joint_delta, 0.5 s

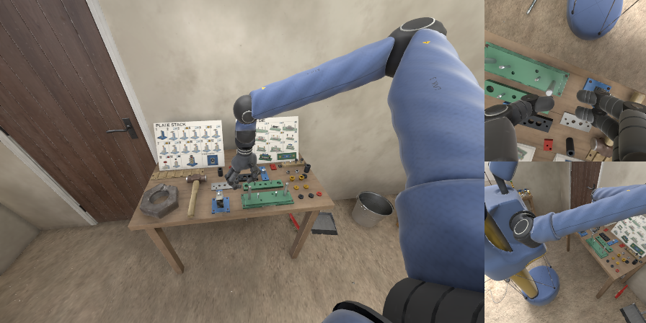R joints 116 36 -121 121 -65 11 72, 650 -157 951, 0 3 -100, -18 98 2, 34, tips 0 -29 159, 15 27 161, -15 27 161. Torso joints 671. Base. Head -14 38. Camera 141 -26 1499, 76 -19 -62, -24 -97 0

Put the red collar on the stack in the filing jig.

R555621420513487501088501t500499500i500500500m500501500 B500500500
